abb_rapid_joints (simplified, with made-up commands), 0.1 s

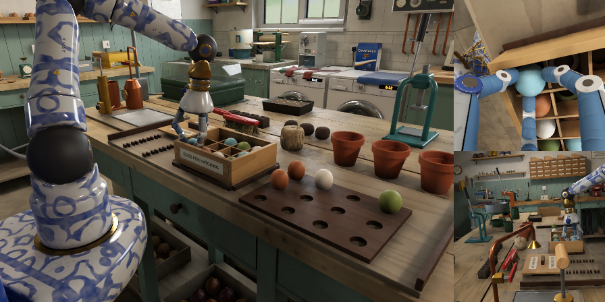R joints -48 30 -78 115 37 71 17, 419 -57 81, -5 14 -99, 44 -89 -15, 33, tips 0 -23 146, 22 12 146, -22 12 146. Torso joints 483. Base. Camera -300 -538 386, 83 43 -36, 46 -89 -2
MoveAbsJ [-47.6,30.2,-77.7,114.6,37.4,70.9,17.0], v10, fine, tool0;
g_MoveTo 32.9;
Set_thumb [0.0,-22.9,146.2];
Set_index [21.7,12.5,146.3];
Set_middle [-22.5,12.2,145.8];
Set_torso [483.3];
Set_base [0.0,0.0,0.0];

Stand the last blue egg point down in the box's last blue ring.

MoveAbsJ [-47.6,30.1,-77.8,114.6,37.4,70.9,17.1], v10, fine, tool0;
g_MoveTo 31.1;
Set_index [21.6,12.0,146.3];
Set_middle [-22.5,11.7,145.8];
Set_base [-0.1,-0.2,0.0];
